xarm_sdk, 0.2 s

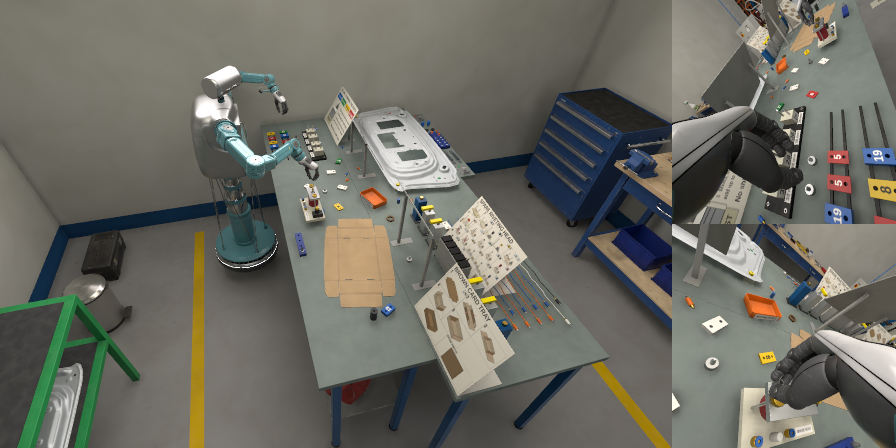R 474 -380 177, 0 0 -100, 82 -57 0, 4, tips 15 37 124, 24 55 125, 7 57 125. L 409 335 243, 0 -2 -100, -62 78 -1, 28, tips 15 -25 125, 24 -68 126, 6 -68 125. Base. Camera 167 -2107 1466, 18 70 -69, 97 -25 0
right.set_servo_cartesian([473.5, -380.4, 177.3, -179.8, 0.0, 55.5])
right.set_gripper_position(39)
right.move_thumb(15.1, 36.7, 124.0)
right.move_index(23.7, 55.2, 125.1)
right.move_middle(6.7, 56.8, 124.7)
left.set_servo_cartesian([409.5, 335.0, 242.8, -179.2, -0.4, -141.5])
left.set_gripper_position(245)
left.move_thumb(15.3, -25.3, 124.6)
left.move_index(23.9, -67.9, 125.5)
left.move_middle(6.4, -68.1, 125.0)
base.move(0.0, 0.0, 0.0)

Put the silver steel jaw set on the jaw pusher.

right.set_servo_cartesian([464.8, -425.7, 192.3, -179.4, 0.1, 53.5])
right.set_gripper_position(0)
right.move_thumb(16.0, 40.7, 122.2)
right.move_index(23.3, 53.7, 125.0)
right.move_middle(6.6, 55.6, 124.3)
left.set_servo_cartesian([409.5, 335.1, 242.9, -179.2, -0.4, -141.5])
left.set_gripper_position(242)
left.move_thumb(15.4, -25.4, 124.6)
left.move_index(24.1, -67.5, 125.7)
left.move_middle(6.4, -68.1, 124.8)
base.move(-0.1, 0.0, 0.0)
